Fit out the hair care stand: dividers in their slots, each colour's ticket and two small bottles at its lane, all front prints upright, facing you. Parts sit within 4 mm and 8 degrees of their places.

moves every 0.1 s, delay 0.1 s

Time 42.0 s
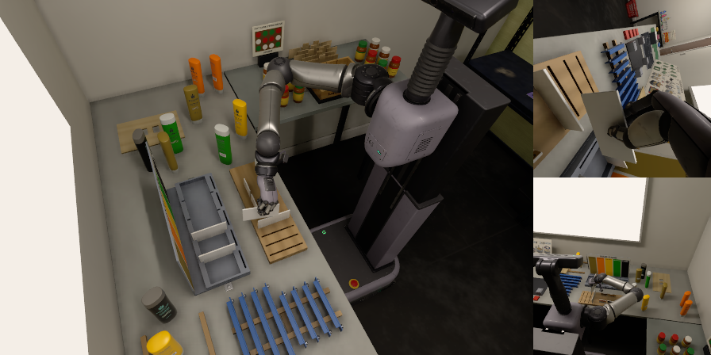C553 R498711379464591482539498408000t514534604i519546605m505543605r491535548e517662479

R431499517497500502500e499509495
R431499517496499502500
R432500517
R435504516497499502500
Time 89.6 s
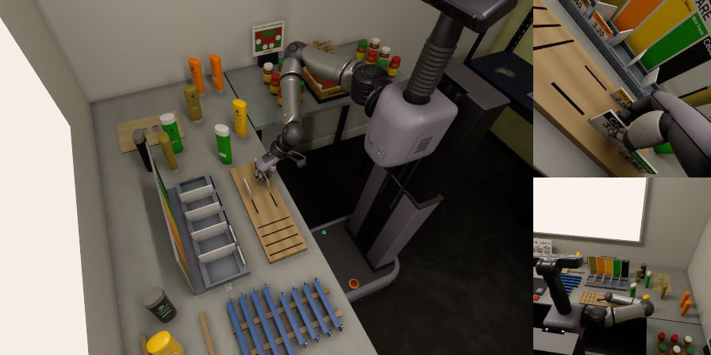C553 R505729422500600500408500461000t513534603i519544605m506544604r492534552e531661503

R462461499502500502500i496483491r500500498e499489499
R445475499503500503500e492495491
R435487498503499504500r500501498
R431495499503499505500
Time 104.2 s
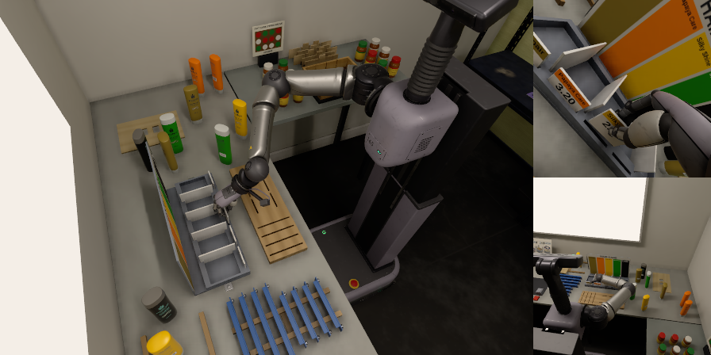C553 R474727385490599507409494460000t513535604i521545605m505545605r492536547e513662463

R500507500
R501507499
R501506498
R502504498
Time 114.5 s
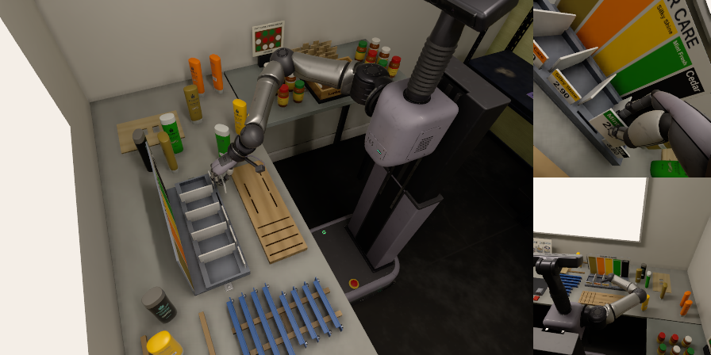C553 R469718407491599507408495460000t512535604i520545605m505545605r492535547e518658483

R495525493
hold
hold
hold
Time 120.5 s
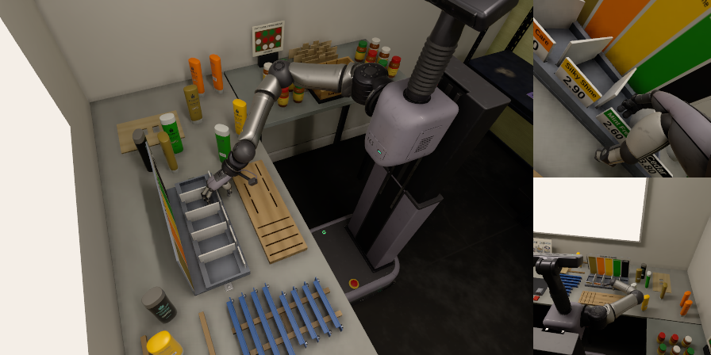C553 R466734404495600495409494459058t513504605i520574605m505574605r492534555e518665480

R501461500
R501445502500499500500
R501432508500497500500
R502427517501493499500e511473527
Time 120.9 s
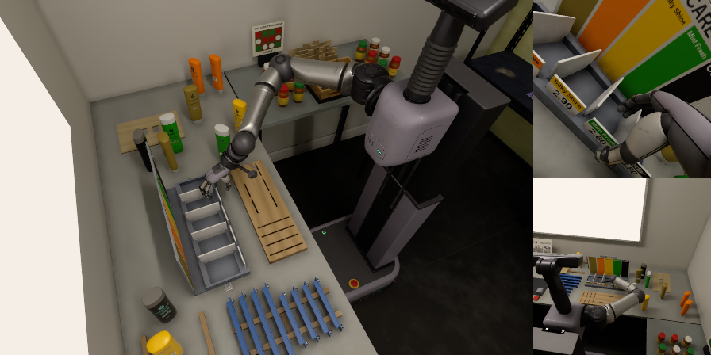C553 R465723404495600495409493458058t513504605i520574605m505575605r492534555e518661482

R503431533501486499500
R503440548502479498500
R504451565502472498500
R504459576502468498500
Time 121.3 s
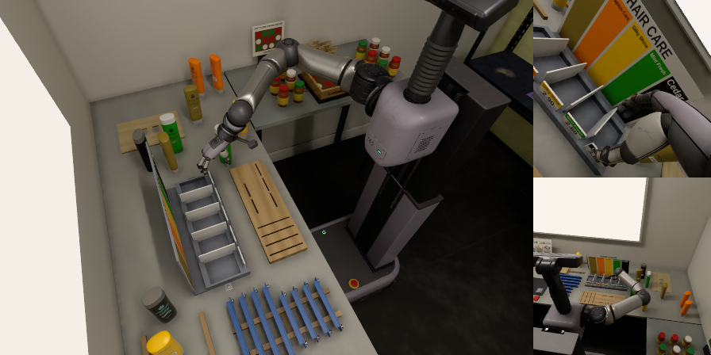C553 R466703414497600496416495446058t513504605i520574605m505575605r492534555e523653492

R504465581502465498500
R504471579502465499500
R504480569502469499500
R504491555502475500500
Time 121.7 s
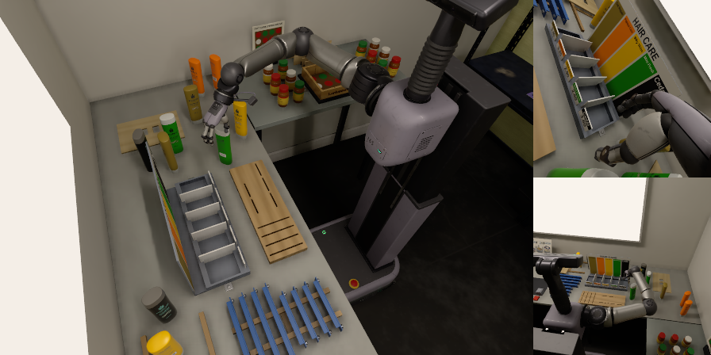C553 R467692442501600499443499418058t513504605i520574605m505575605r492534555e536652508

R503500537502482500500
R502505522501489500500
R501506511
hold
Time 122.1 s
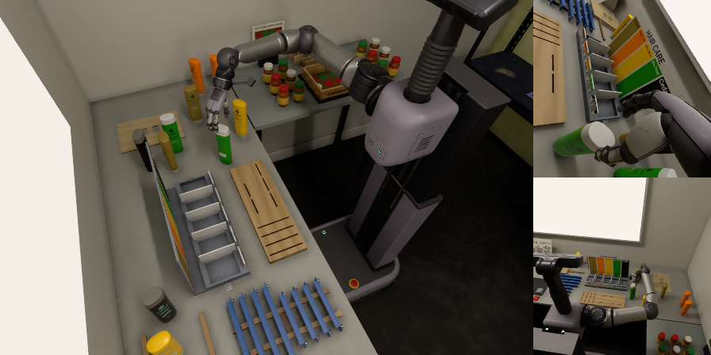C553 R467692451501600500456500410058t513504605i520574605m505575605r492534555e539652510

hold
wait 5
R500499498
hold
hold
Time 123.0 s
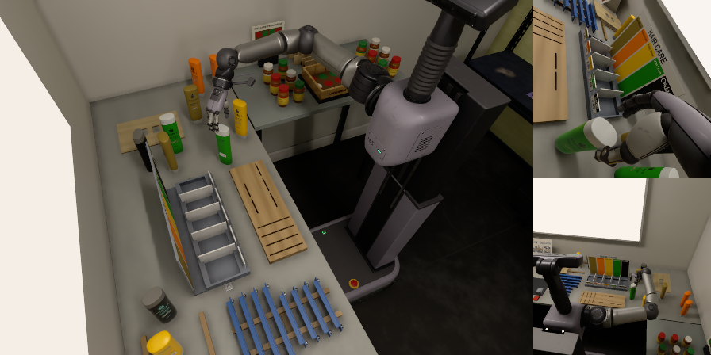C553 R467693452501600500457500410058t513504605i520574605m505575605r492534555e539652510

hold
R501499499
hold
Rt500502500i500499500m500498500
R501505499500499500500t500505500i500496500m500495500
R502512499501497501500t500505500
R502520499501496501500t500505500i500496500m500496500
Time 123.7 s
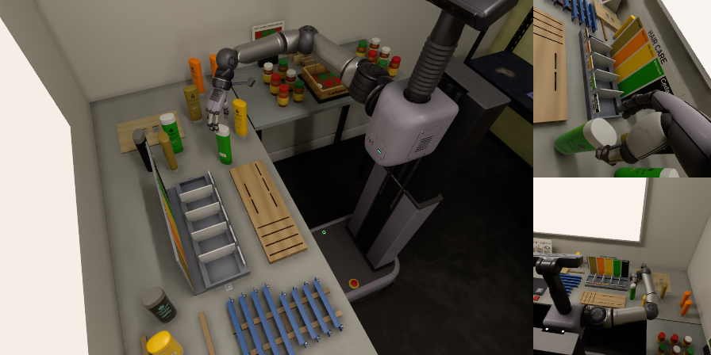C553 R467694452501600500457500410053t513506605i520572605m505572605r492534555e539652510

R502525499t500506500i500497500m500497500
R501526499t500501500i500499500m500499500
R501523500i500499500
R501517500t500499500
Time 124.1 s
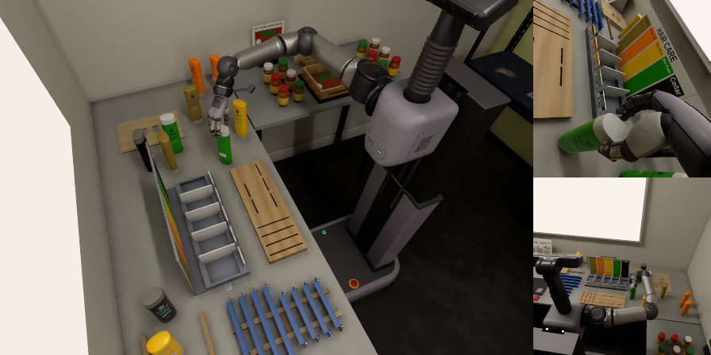C553 R467701451500600501460501408045t513511605i520569605m505569605r492534555e538653510

R501510500
R501504499
hold
hold
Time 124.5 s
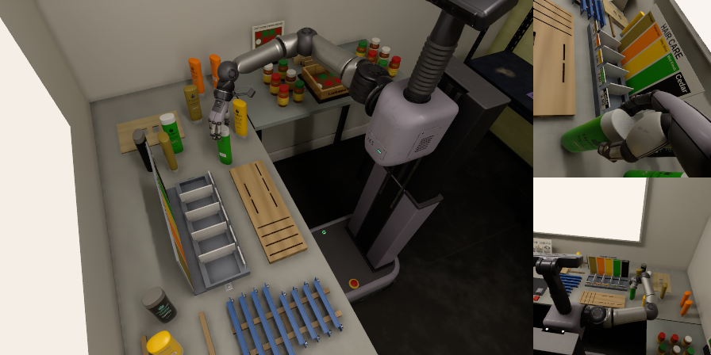C553 R467704452500600501460501408046t513510605i520569605m505569605r492534555e538654510

hold
Rt500505500i500495500m500495500
hold
Ri500495500m500495500
Rt500504500i500495500m500495500
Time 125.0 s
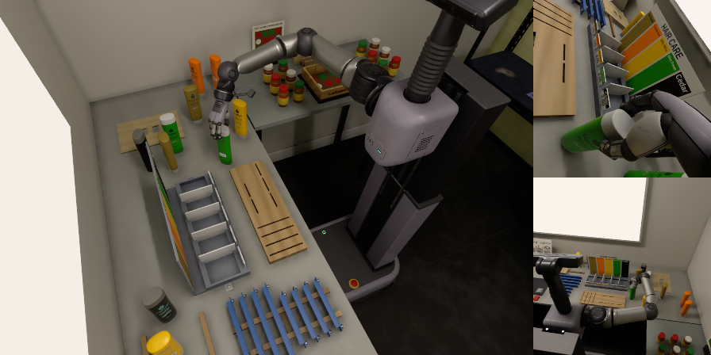C553 R467705452500600501460501408038t513514605i520565605m505565605r492534555e538654510

Rt500504500i500495500m500495500
Rt500504500i500495500m500495500
Rt500499500i500494500m500497500
Rt500508499i500496499m500496499
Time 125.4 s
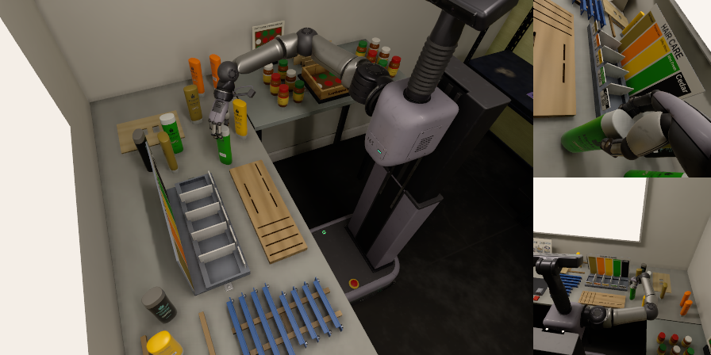C553 R467705452500600501460501408032t513516605i520560606m505560606r492534555e538654510

Rt501519495i499492498m500492497r500500498
Rt503530490i499489496m500488495
R501498499t503529490i498487496r500500497
R501493499t503529491i498485496m499486495
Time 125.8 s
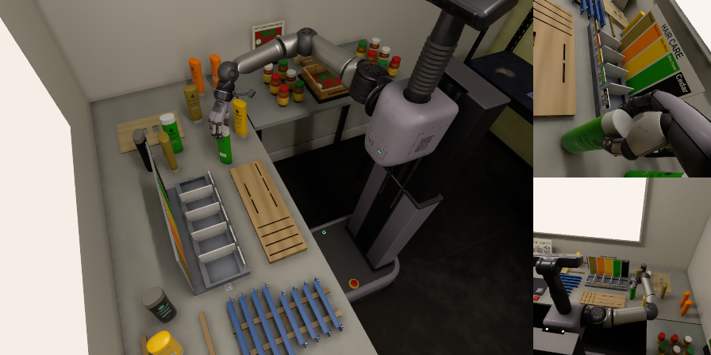C553 R467705452500600501460501408028t513518604i520559605m506559605r492534554e538654510

R500486498r500500498
R499475496500501500500r500500498
R498467491500503500500m500485494r500500498
R495458482500507500500e492494494
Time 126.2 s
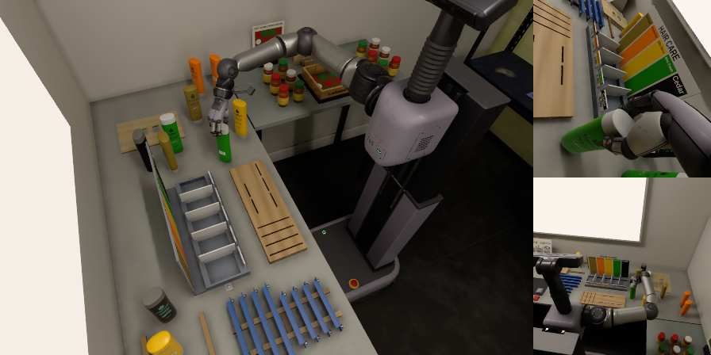C553 R467701451500600501460501409028t513519604i520559606m505559605r492534551e538653510

R491454472500511500500t502528490r500500498e486493488
R486452460500515500500
R481452448500519500500
R477456437500524500500r500501499
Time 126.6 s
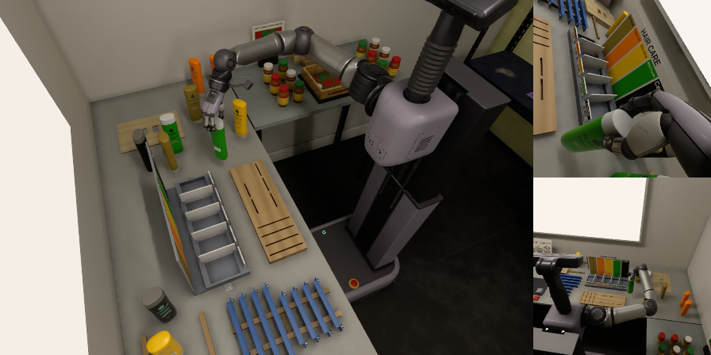C553 R464688443501600501449501414028t513518604i520559606m506559605r492534549e535651507

R474460428500527500500
R473465423500530500500e462476441
R473469422500530501500e465476434
R475479426500529501500t503528490r500501499e471481433
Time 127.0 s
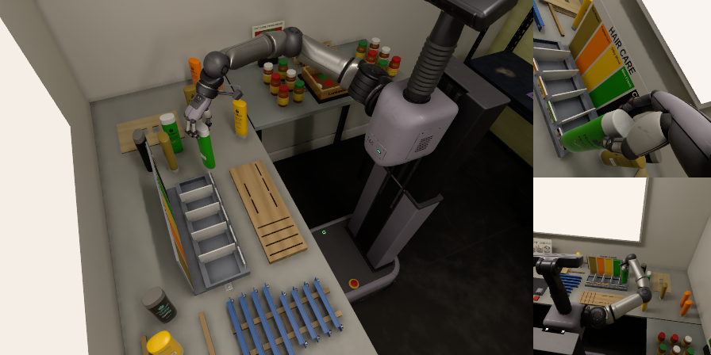C553 R456676422502600501428502431028t513518604i520559606m506559605r492535548e524645493

R477492434500525501500
R481510446500521501500
R485525457500517501500
R490539470499512501500
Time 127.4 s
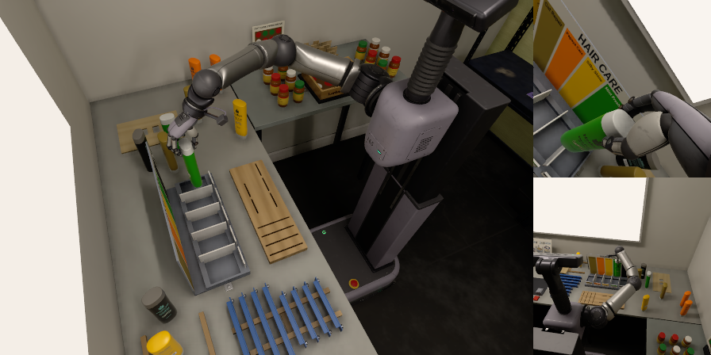C553 R449674402502600501412502452028t513518604i520559606m506559605r492536547e516639473

R495547481500508501500
R498549490
R501545495e497520498
R502535498
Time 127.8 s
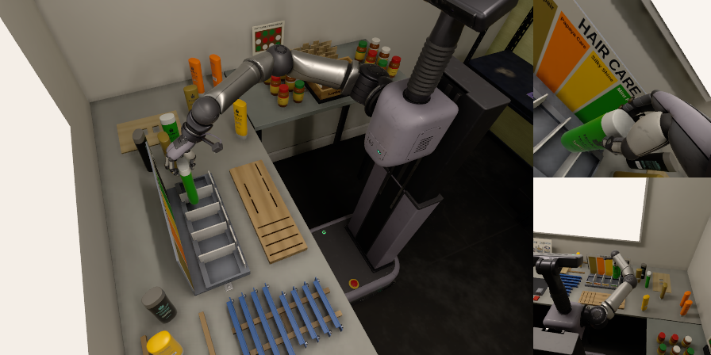C553 R446688396501600500408501460028t513518604i520559606m506559605r492536547e514643465

R502525499
hold
R502506500
hold
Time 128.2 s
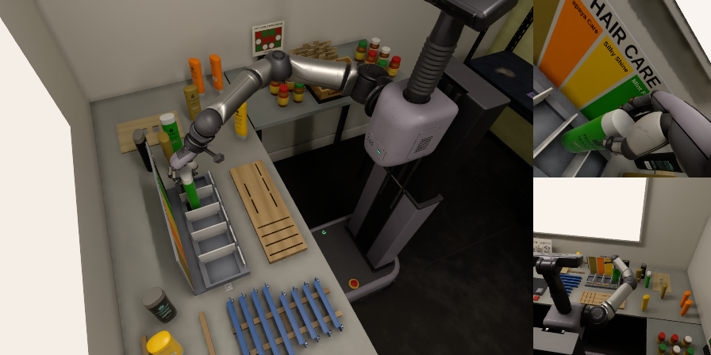C553 R447697395501600500408501460028t513518604i520559606m506559605r492536547e513647465

hold
hold
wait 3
R502497500
hold
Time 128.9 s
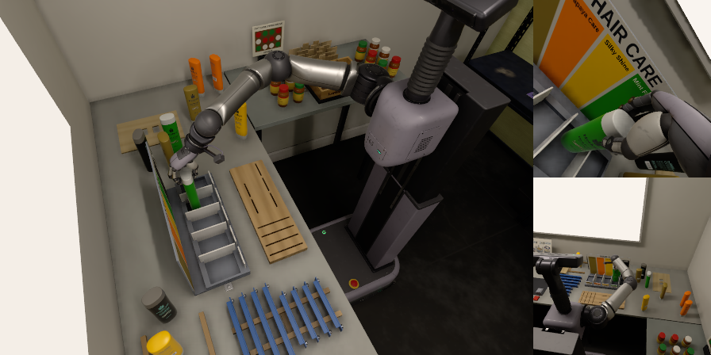C553 R447697396501600500408501460028t513518604i520559606m506559605r492536547e513647465

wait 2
R501501499
R500504498499499500500
R500507498
R500509498
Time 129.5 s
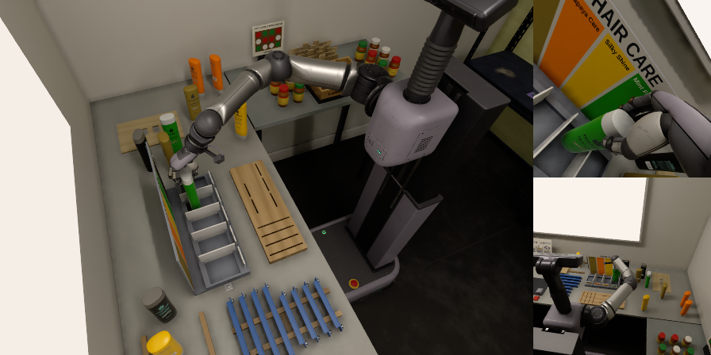C553 R446698395501600500408501460028t513518604i520559606m506559605r492536547e513648465

R500509499500499500500
R500509499
R500508499
R500507499
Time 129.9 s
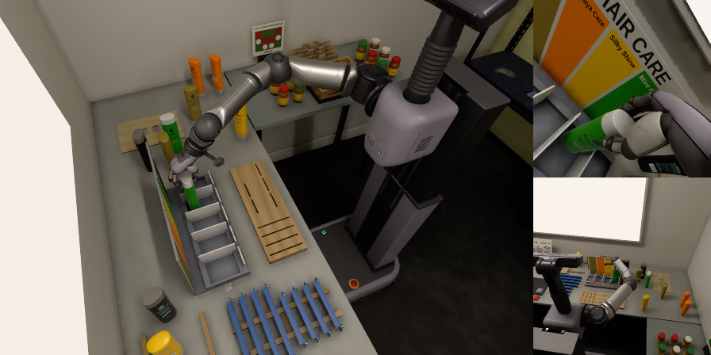C553 R446701395501600500409501459028t513518604i520559606m506559605r492536547e513649465

hold
hold
hold
hold
hold
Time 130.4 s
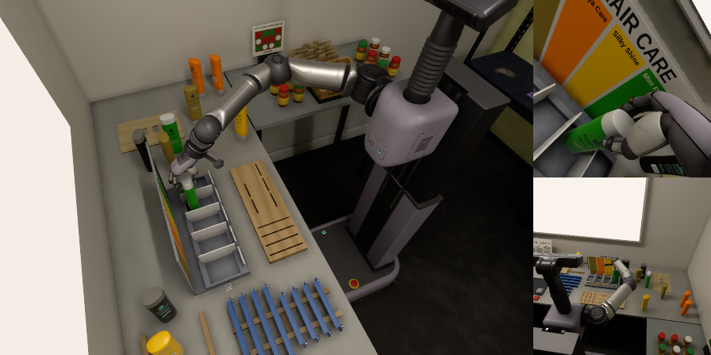C553 R446703395501600500409501459028t513518604i520559606m506559605r492536547e513650464

R502499500t502522494i499489497m499489496
Rt501507499i500496499m500496499
Rt500499500i500501500m500501500
Rt500498500i500502500m500502500
R501499499t500498500i500503500m500503500
Rt500497500i500504500m500504500
